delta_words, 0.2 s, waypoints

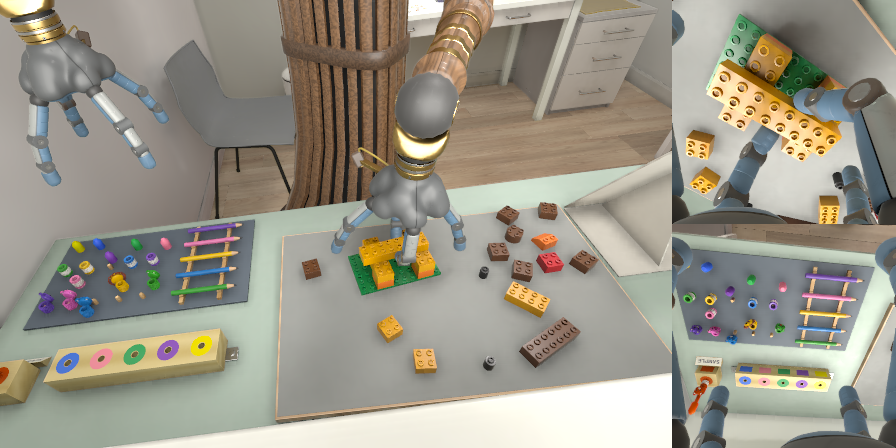R -438 326 566, 0 100 0, 83 0 -56, 195, tips 0 -110 179, 109 0 179, 0 109 179, -109 0 179. L 73 516 447, -9 100 2, -3 -3 100, 29, tips 0 26 178, 115 0 177, -1 -22 176, -115 0 177. Base. Camera 595, -6 71 70, 100 9 0

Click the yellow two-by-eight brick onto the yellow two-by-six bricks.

R right 0 L away 1 tipaway 0 open 1t500501500i500500500m500499500r500500500 B500500500
